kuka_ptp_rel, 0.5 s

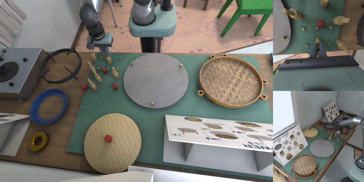R joints 8 15 -15 114 5 52 -26, 450 -159 86, 0 0 -100, 0 -100 0, 9. Torso joints 485. Camera 954 124 668, -45 -15 -88, -11 99 -11

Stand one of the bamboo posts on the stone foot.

PTP_REL {A1 -3.48, A2 -5.05, A3 1.05, A4 -4.51, A5 -2.16, A6 9.31, A7 5.95}
GRIP(0.3)
